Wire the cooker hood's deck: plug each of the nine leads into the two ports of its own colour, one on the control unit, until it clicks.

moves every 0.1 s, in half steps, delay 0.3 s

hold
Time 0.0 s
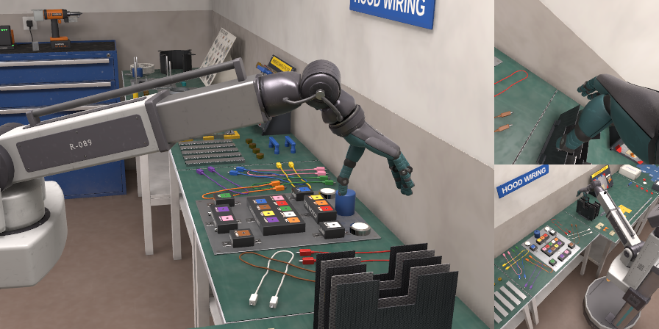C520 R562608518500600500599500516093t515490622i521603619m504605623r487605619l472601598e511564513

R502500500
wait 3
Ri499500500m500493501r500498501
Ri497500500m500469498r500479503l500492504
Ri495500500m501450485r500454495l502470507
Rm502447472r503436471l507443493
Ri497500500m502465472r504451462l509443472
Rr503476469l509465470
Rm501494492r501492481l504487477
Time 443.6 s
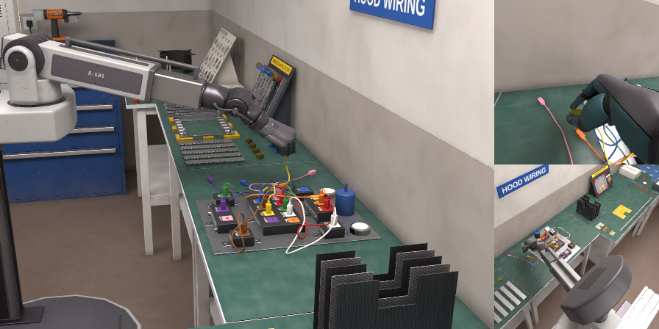C520 R530650694519586548594499465000t515533624i520555621m507532570r492529564l483531557e468605678

R490558542512498496500
R491550536
R493540530
R495530522
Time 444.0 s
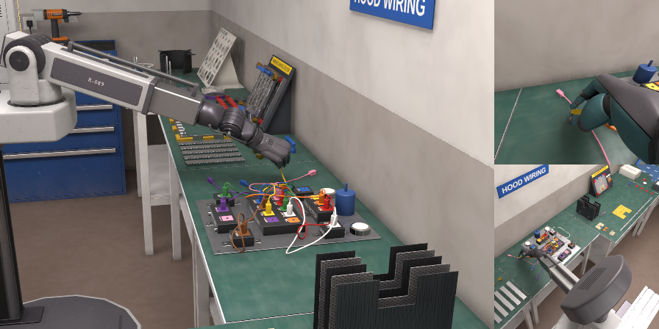C520 R527662705521578559595499468000t515533624i520555621m507532570r492529564l483531557e465618683

R497520518
R498512510
hold
R500506502t502511497
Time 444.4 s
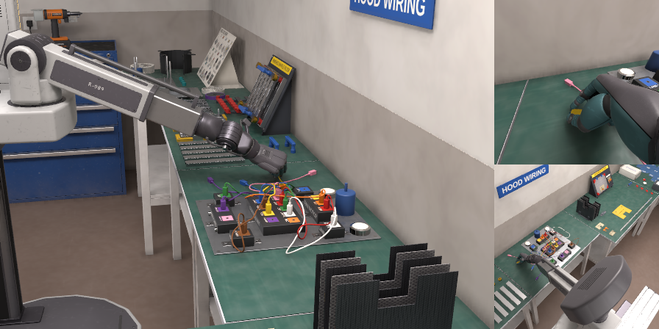C520 R525670711521577560595499468000t515533624i520555621m507532570r492529564l483531557e464624687

hold
Rt500503498i497501500m500503512r499501510l500501510
R500504502t499500498i495508501
R500502502t499496498i494512502
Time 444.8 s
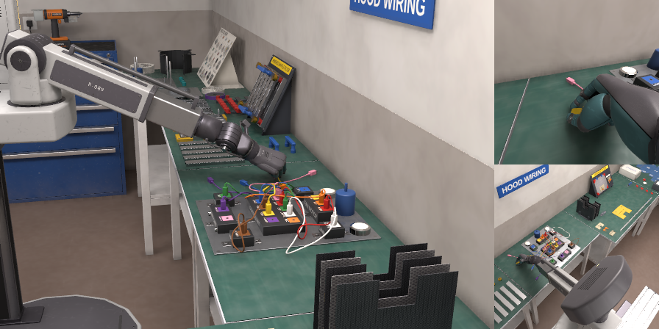C520 R525671712521577560595499467000t515534624i520555621m507532570r492529564l483531557e464624687

Rt499491498i494514501m499503509r500501503
Rt500491499i498508501m499503509r500501503l500501502
Rt500495500i500502500r500501503l500501502
R502498498t500499501i500498500l500501502
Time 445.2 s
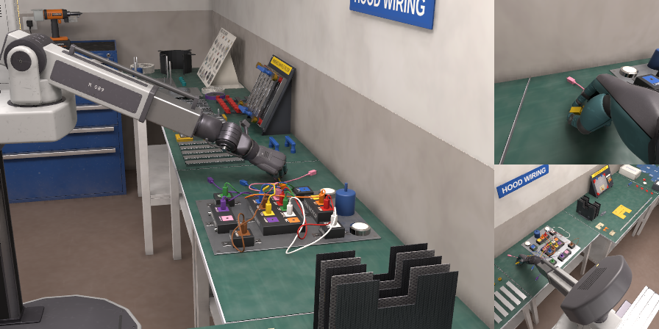C520 R525671712521577560595499468004t515532622i515566623m507535581r492530574l482531566e464624688

R500494492l500501503
R495492486r500500501l500500503
R495494480i500499500m500499499l500500502
R495496480m500499498
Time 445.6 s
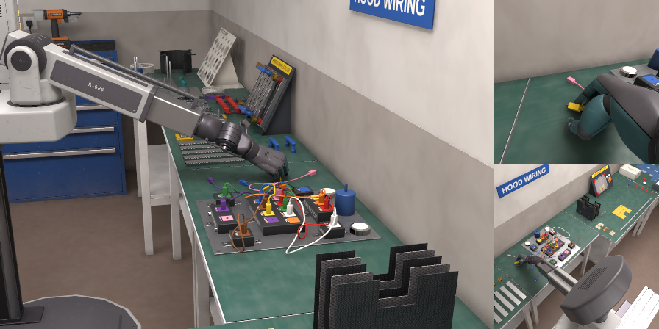C520 R525670712521577560595499468014t515525622i515570623m506537589r492531577l482532568e464624687

R498498488
hold
hold
hold
